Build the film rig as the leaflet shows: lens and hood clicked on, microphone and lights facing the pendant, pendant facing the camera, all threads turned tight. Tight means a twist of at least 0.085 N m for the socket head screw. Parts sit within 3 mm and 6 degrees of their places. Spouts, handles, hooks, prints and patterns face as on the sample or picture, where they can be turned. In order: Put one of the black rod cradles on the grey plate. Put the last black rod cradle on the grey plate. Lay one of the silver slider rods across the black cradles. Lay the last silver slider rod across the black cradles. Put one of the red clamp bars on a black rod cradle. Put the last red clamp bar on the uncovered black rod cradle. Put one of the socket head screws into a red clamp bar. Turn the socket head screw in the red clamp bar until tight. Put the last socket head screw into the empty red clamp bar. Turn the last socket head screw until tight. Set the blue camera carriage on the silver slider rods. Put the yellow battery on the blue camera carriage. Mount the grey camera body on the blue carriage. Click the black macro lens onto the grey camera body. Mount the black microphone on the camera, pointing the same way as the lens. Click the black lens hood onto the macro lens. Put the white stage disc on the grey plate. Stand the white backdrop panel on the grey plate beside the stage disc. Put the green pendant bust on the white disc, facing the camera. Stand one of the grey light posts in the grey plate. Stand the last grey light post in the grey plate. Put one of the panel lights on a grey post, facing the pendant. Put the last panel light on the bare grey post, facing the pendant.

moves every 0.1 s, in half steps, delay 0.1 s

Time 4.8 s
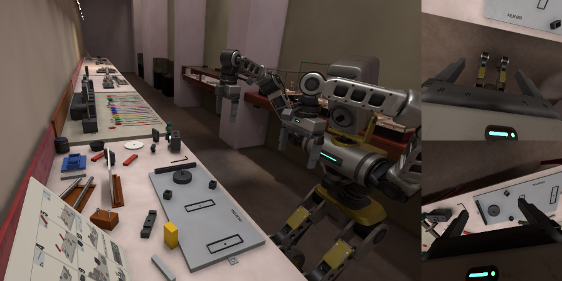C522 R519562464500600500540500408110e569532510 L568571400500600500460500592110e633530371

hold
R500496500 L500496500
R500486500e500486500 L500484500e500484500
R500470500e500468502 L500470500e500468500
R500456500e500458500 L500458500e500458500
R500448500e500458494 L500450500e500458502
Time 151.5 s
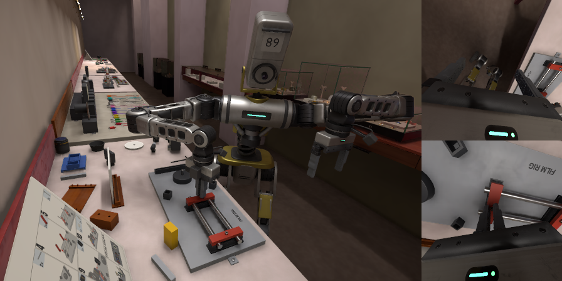C522 R499618412500600500563500422008e438567450 L594583402500600500409500459110e658536434

R498500500500620500500e500494500
R498500500500622500500
R498500500500622502500
R498500500500620502500
R498500500500620500500
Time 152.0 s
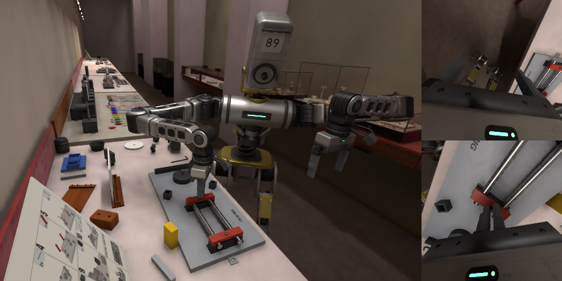C522 R499618412500600500457500409008e438567450 L594583402500600500409500459110e658536435

R498500500500622500500
R498500500500622500500
R498500500500620500500e498498502
R498500500500620500500
R498500500502620500500
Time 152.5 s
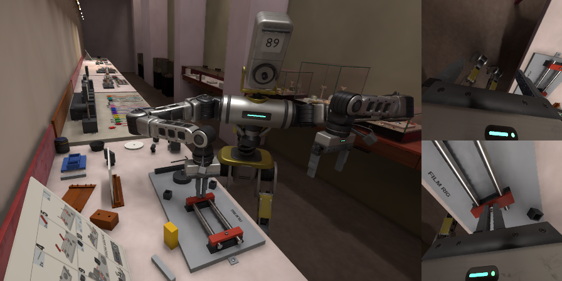C522 R499618412500600500400500499008e438568450 L594583402500600500409500459110e658536434

R500500500502620500500
R500500500500622500500
R500500500500622500500
R500500500500620500500e500498500
R500500500500618500500
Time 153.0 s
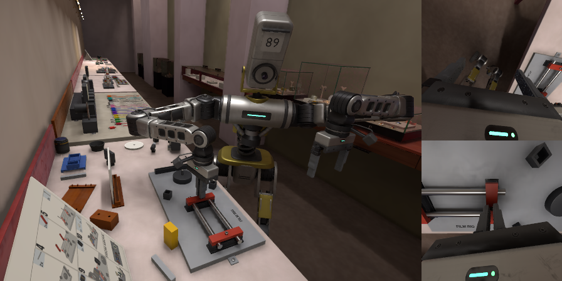C522 R499618412500600500455500590008e438569450 L594583402500600500409500459110e658536434

R500500500500602500500
R500500500500580500500
R500500500500546500500
hold
hold
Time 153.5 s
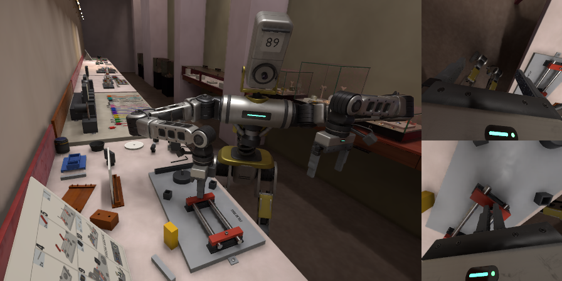C522 R499618412500600500524500597008e438569450 L594583402500600500409500459110e658536434

hold
R500500500500484500510
R500500500500464500500
R500500500500428500500
R500500500500398500500
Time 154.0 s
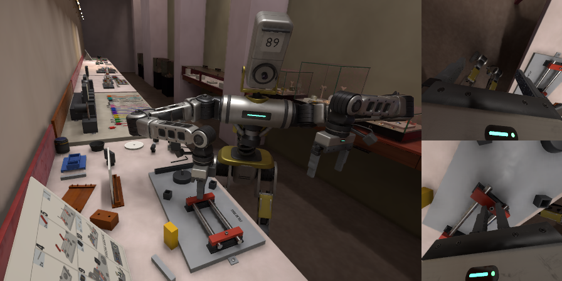C522 R499618412500600500505500600018e438569450 L594583402500600500409500459110e658536434

R500500500500384500500e498492500
R500500500500380500500
R500500500500378500500
R500500500500378500500
R500500500500380500500
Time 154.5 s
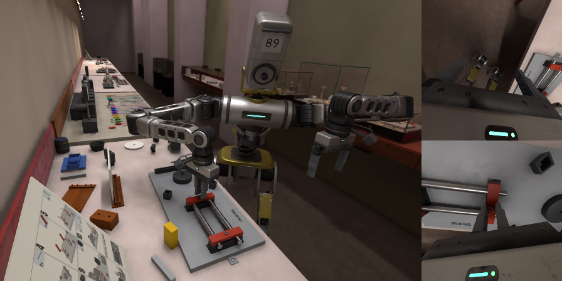C522 R499618412500600500414500551018e438568450 L594583402500600500409500459110e658536435

R500500500500380500500e500494500
R500500500500380500500
R500500500500378500500
R500502500500378500500
R500500500500380500500
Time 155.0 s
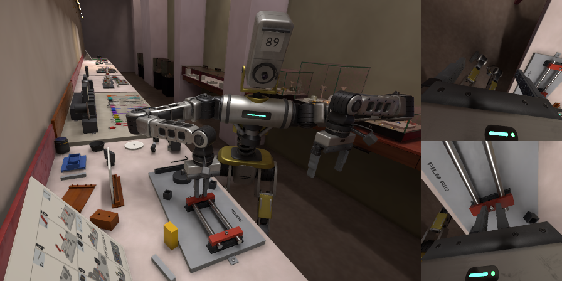C522 R499618412500600500417500445018e438568450 L594584402500600500409500459110e658536434

R500500500500380498500e500492500
R500500500500380498500
R500500500500380500500
R500500500500378500500
R500500500500378500500
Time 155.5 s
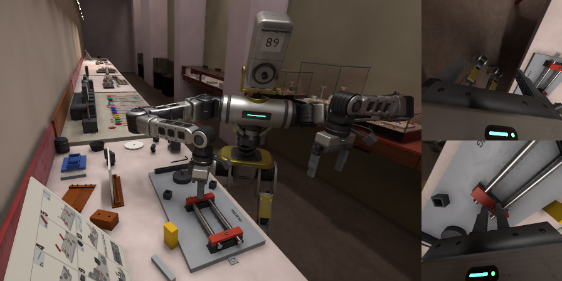C522 R499618412500600500513500401018e438567450 L594583402500600500409500459110e658536434

R500500500500380500500
R500500500500380500500
R500500500500380500500e502492498
R500500500500380500500
R500498500500378500500
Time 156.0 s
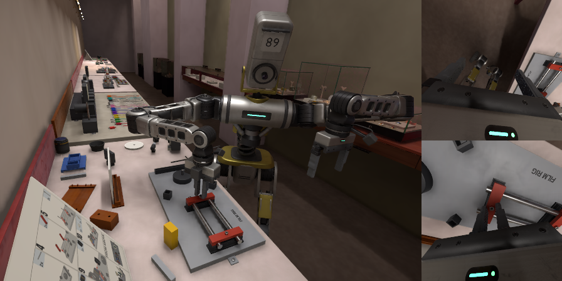C522 R499618412500600500595500468018e438566450 L594583402500600500409500459110e658536434

R500500500500378500500
R500500500500382500500
R500500500500398500500
R500500500500422500500
R500500500500470500500
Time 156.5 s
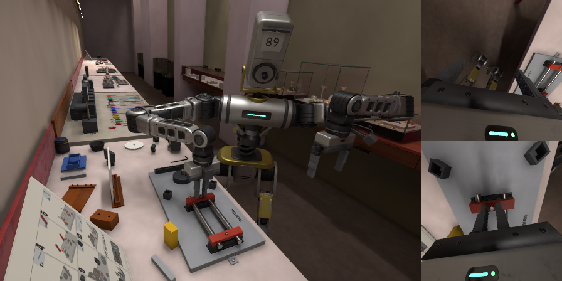C522 R499618412500600500581500559018e438566450 L594583402500600500409500459110e658536434

R500500500500520500482
R500500500500568500500e502494498
R500500500500602500500
R500500500500618500500
R500500500500622500500
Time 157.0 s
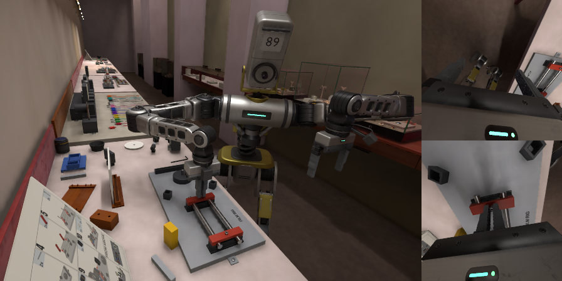C522 R499618412500600500597500523008e438566450 L594583402500600500409500459110e658536434

R500500500500622500500
R500500500500620500500e502498498
R500500500500620500500
R500500500500620500500
R500500500500622500500
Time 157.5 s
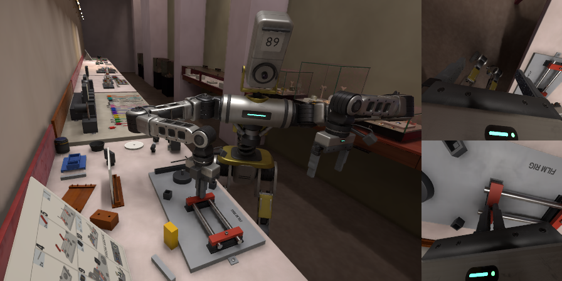C522 R499618412500600500563500422008e438567450 L594584402500600500409500459110e658536434

R500500500500622500500
R500500500500620500500e502498498
R500500500500620500500
R500500500500620500500
R500500500500622500500
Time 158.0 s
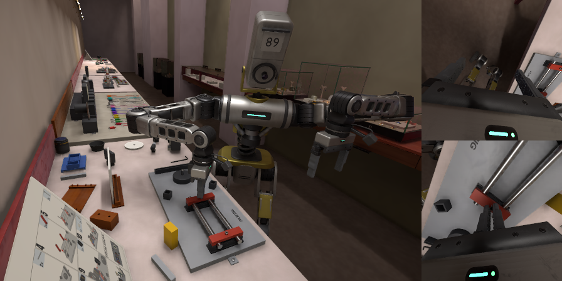C522 R499618412500600500458500409008e438567450 L594583402500600500409500459110e658536434

R500500500500622500500
R500500500500620500500e500500500
R500500500500620500500
R500500500500622500500
R500500500500622500500
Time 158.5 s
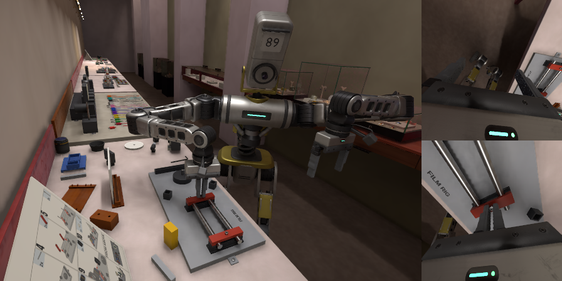C522 R499618412500600500400500499008e438568450 L594583402500600500409500459110e658536434

R500500500500620500500
R500500500500620500500e500498500
R500500500500620500500
R500500500500620500500
R498500500500618500500
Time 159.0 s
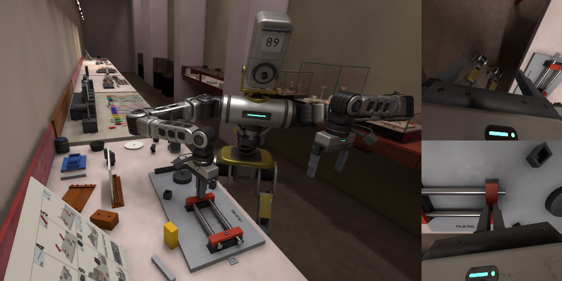C522 R499618412500600500455500589008e438569450 L594583402500600500409500459110e658536434

R498500500500602500500
R500500500500580500500
R500500500500546500500
hold
hold
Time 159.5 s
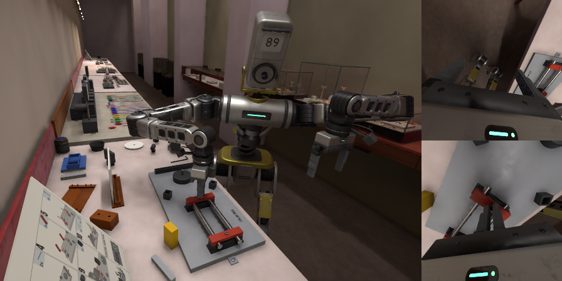C522 R499619412500600500524500597008e438570450 L594583402500600500409500459110e658536434

R498500500500500500500
R498500500500498500511
R500500500500486502500
R500500500500466502500e502492496
R500500500500428500500
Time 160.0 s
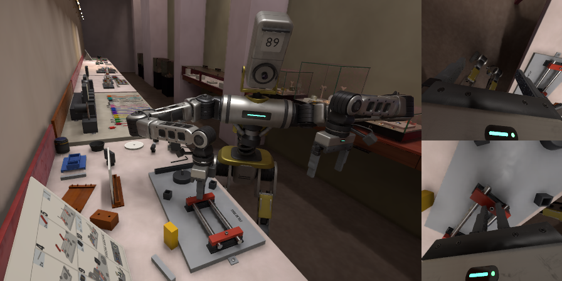C522 R499619412500600500512500599019e439569450 L594583402500600500409500459110e658536434

R500500500500396500500
R500500500500384500500
R500500500500380500500
R500500500500378500500
R500500500500380500500e498490500
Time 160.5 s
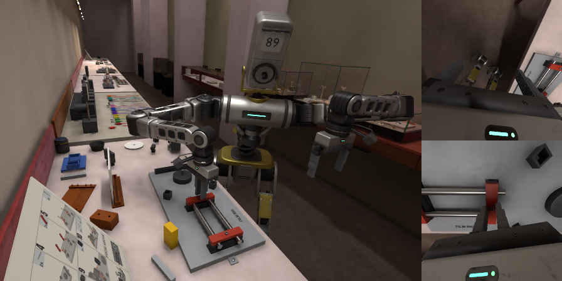C522 R499619412500600500428500569019e438569450 L594583402500600500409500459110e658536434

R500500500500380500500
R500500500500380500500
R500500500500378500500
R500500500500378500500
R500500500500380500500
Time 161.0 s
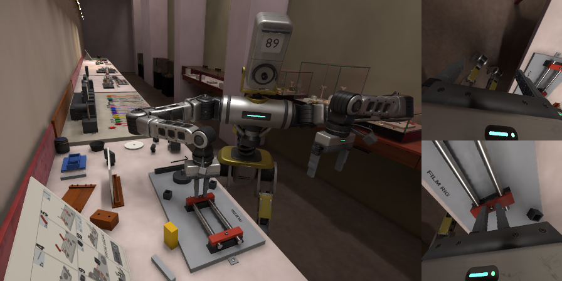C522 R499619412500600500411500455019e438568450 L594583402500600500409500459110e658536435

R500500500500380500500
R500500500500380500500e502492498
R500500500500380500500
R500500500500378500500
R500500500500378500500
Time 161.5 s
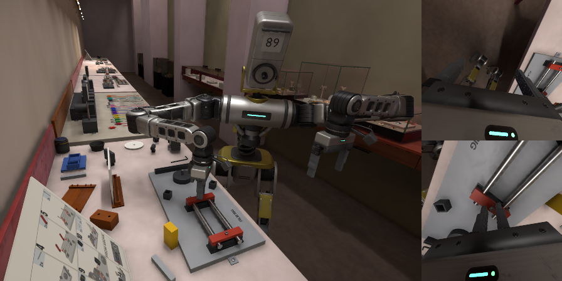C522 R499619412500600500502500400019e438567450 L594583402500600500409500459110e658536434

R500500500500380500500
R500500500500380500500
R500500500500378500500e502492498
R500500500500378500500
R500500500500380500500
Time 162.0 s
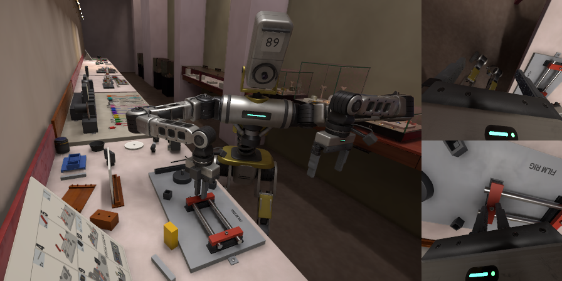C522 R499618412500600500591500458019e438566450 L594583402500600500409500459110e658536434

R500502500500380500500
R500500500500380500500
R500500500500382500500
R500500500500398500500
R500500500500422500500
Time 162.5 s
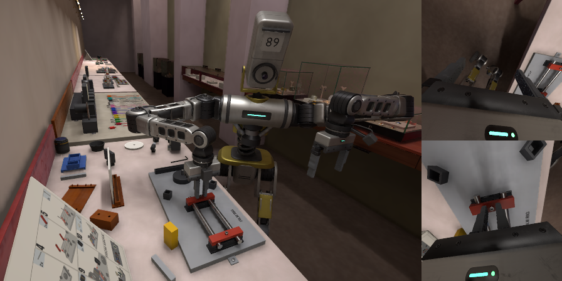C522 R499619412500600500581500559019e438566450 L594583402500600500409500459110e658536434

R500500500500470500500e502494498
R500500500500520500482
R500500500500568500500
R498500500500602500500
R498500500500618500500
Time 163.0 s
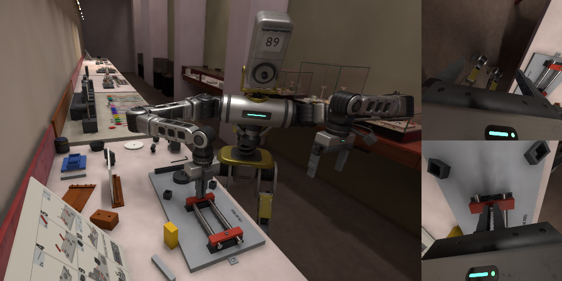C522 R499619412500600500590500544008e438566450 L594583402500600500409500459110e658536434

R498500500500622500500e500500500
R500500500500622500500
R500500500500620500500
R500500500500620500500
R500500500500620500500e502498498
